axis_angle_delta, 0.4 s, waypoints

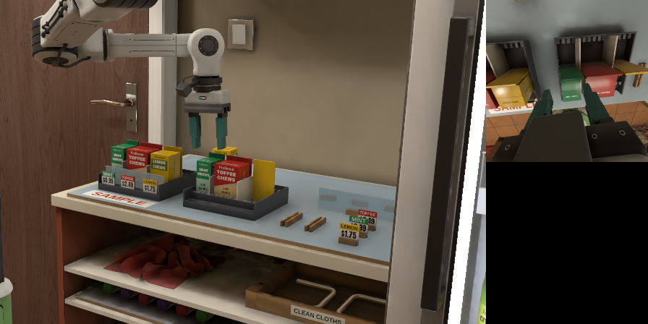R 676 37 146, 0 -6 -100, 12 -99 6, 54. Base. Camera -579 -747 436, 85 47 -22, 49 -87 4

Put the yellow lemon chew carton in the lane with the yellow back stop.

position: 5.6 2.0 0.0; rotation: 0.05 0.01 1.00 25.4; gripper: 7.0
base: 0.0 0.0 0.0
